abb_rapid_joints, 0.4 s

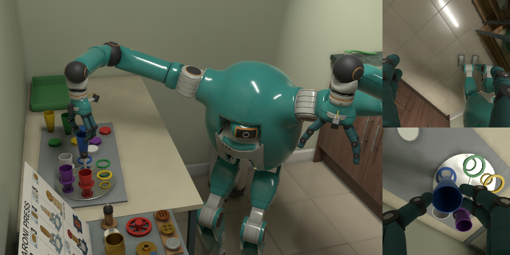R joints 118 104 -78 94 105 -97 -62, 479 -467 927, -1 0 -100, 17 98 0, 37, tips 0 -27 145, 12 26 146, -12 27 147. L joints 155 92 -89 96 -62 115 -50, 446 341 1092, 0 0 -100, 0 -100 0, 126, tips 0 75 145, 12 -74 147, -12 -74 147. Torso joints 338. Base. Camera 1511 384 1692, -80 -34 -49, -42 91 5
T_ROB_R: MoveAbsJ [118.0,103.8,-78.4,94.0,105.4,-96.5,-61.9], vmax, fine, tool0;
T_ROB_R: g_MoveTo 36.8;
T_ROB_R: Set_thumb [0.0,-27.2,145.4];
T_ROB_R: Set_index [11.5,26.3,146.2];
T_ROB_R: Set_middle [-11.5,27.1,146.5];
T_ROB_L: MoveAbsJ [155.2,92.2,-89.2,95.6,-62.1,115.0,-49.6], vmax, fine, tool0;
T_ROB_L: g_MoveTo 126.1;
T_ROB_L: Set_thumb [0.0,75.1,145.4];
T_ROB_L: Set_index [11.5,-74.1,146.5];
T_ROB_L: Set_middle [-11.5,-74.1,146.5];
Set_torso [337.9];
Set_base [0.0,0.0,0.0];

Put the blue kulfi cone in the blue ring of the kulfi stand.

T_ROB_R: MoveAbsJ [113.7,104.1,-80.0,95.7,105.0,-90.9,-62.1], vmax, fine, tool0;
T_ROB_R: g_MoveTo 21.5;
T_ROB_R: Set_thumb [0.0,-23.6,144.4];
T_ROB_R: Set_index [11.5,23.7,145.7];
T_ROB_R: Set_middle [-11.5,22.6,145.5];
Set_base [0.1,0.0,0.0];
